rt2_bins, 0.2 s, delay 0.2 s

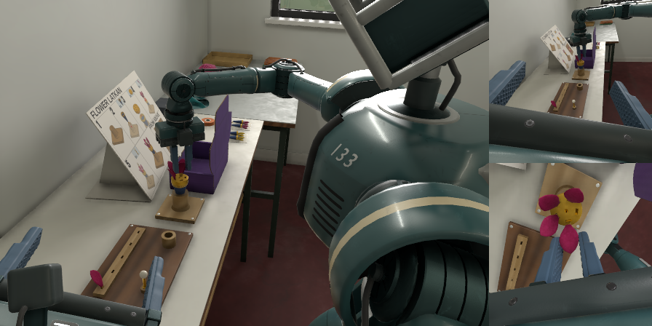R 451 -320 157, -1 -1 -100, -82 -57 2, 22. L 372 237 363, 23 -97 -7, -92 -19 -33, 110. Base. Camera 198 504 632, 10 -87 -47, -99 -14 5

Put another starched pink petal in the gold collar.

0 128 128 128 128 128 128 255 128 128 128 128 128 128 0 128 128 128
